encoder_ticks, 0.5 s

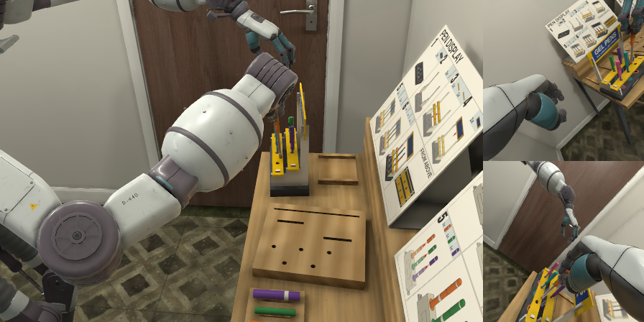R joints 80 27 -53 91 90 -60 -42, 753 82 215, 12 32 -94, 5 94 32, 0, tips 23 56 150, 29 74 155, 6 75 155. L joints 87 74 -69 100 79 -43 5, 750 440 194, 12 -4 -99, -92 36 -13, 32, tips 23 -65 146, 30 -117 155, 6 -118 155. Torso joints 483. Base. Camera 724 -938 769, -5 83 -56, 100 2 -6
2954,2351,1445,3079,3071,1360,1568,0,23,56,150,29,74,155,6,75,155,3032,2894,1261,3188,2946,1561,2104,32,23,-65,146,30,-117,155,6,-118,155,483,0,0,2048

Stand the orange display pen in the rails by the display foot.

2987,2335,1420,3051,3061,1310,1607,0,23,61,148,30,71,154,6,71,153,3033,2894,1261,3189,2945,1560,2105,32,23,-64,147,30,-117,155,6,-118,155,483,0,0,2048
